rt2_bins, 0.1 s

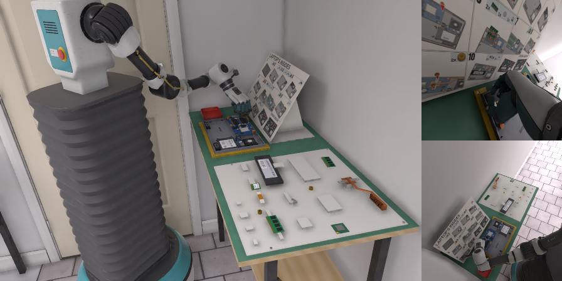R 533 -297 22, 0 0 -100, 1 -100 0, 0, tips 18 37 107, 19 57 108, 6 43 74, -10 41 66, -22 39 60. Base. Camera -635 -1134 642, 66 59 -46, 64 -77 -7

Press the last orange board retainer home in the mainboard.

0 128 128 125 128 128 128 255 128 129 128 128 127 128 128 128 127 128 128 127 129 128 127 128 128 128
